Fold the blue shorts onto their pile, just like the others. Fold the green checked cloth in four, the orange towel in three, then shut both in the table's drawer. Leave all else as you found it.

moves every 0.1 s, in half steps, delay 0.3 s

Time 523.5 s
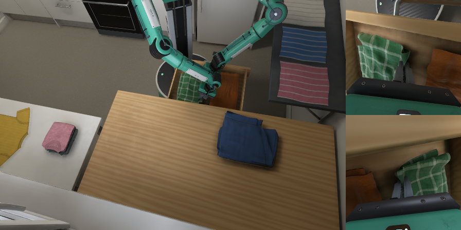C564 R514820430460592496411463527005e464713449 L525821476463592509590538479003e610706487

R500498500
L498496501499500498500
L498496501499500498500
R498496501
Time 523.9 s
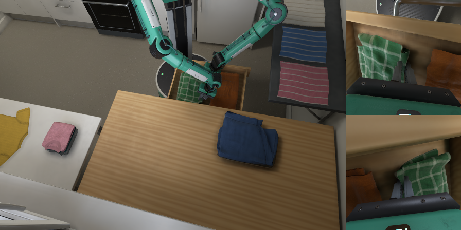C564 R514820429460592496411463527017e464713449 L525821476463593509590538479020e610706487

L498498501
hold
hold
R500492500 L501492502
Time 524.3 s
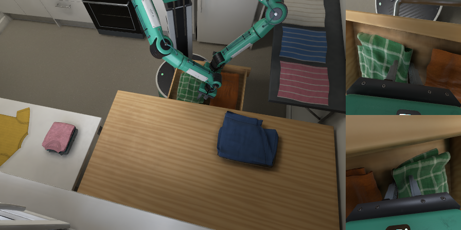C564 R514820430460592496411463527029e464713449 L525821476464593509590537479028e610705487

R503484500 L506484501
R506476498500498497500e502486489 L507476500
R509472499e505480486 L509472499
R510466497 L510468497
R513464498 L513466498
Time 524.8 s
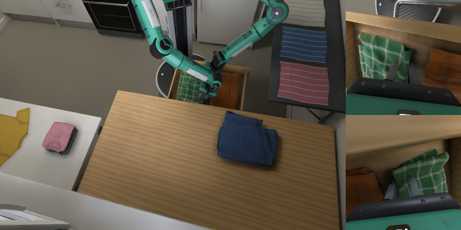C564 R515818429460592496411463527029e464712449 L526819476464593509590537479028e611704487

R513462498 L512462499499500498500
R512464499499500498500 L512462499
R509466499499500496500 L510466497499500496500
R508470497499500496500 L509472499499500496500e507476493
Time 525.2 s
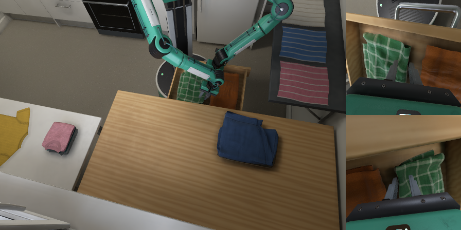C564 R518811428461592496411464526029e464708446 L529812475464593509590537479028e615700488

R504478499 L506478501
R503484500499498498500 L503484500499500498500
R501490502 L501492502
hold
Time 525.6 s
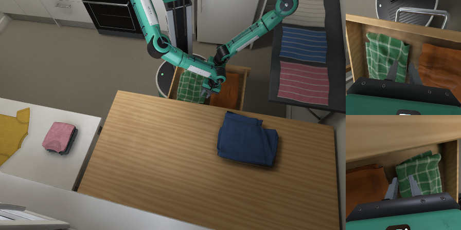C564 R520805428464593496410466526029e463704443 L531806474466594508591535478028e619695488

hold
hold
R498484504501500494540
R499466506501500492540
R496448508501500487540
